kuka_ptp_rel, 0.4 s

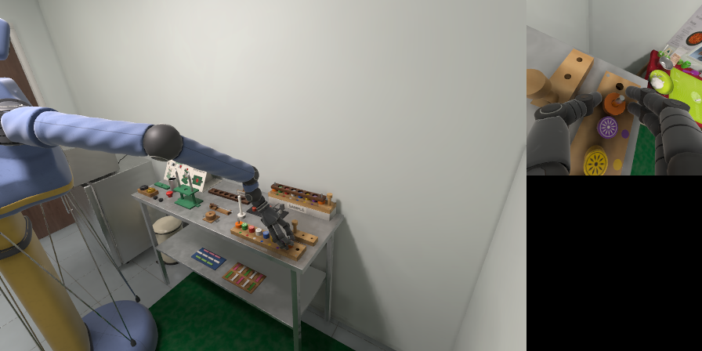R joints 81 50 -122 67 -53 -33 -106, 843 -776 902, 22 -63 -74, -82 -53 21, 41, tips 0 -33 176, 15 28 177, -15 34 178. Torso joints 909. Base. Camera 197 -1514 1702, 53 73 -43, 79 -61 -8

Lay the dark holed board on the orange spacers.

PTP_REL {A1 0.88, A2 0.53, A3 0.21, A4 0.87, A5 -0.89, A6 -0.21, A7 0.00}
GRIP(48.0)
SET_thumb({thumb_x 0.0, thumb_y -1.2, thumb_z -0.1})
SET_middle({middle_x 0.0, middle_y -0.8, middle_z 0.1})
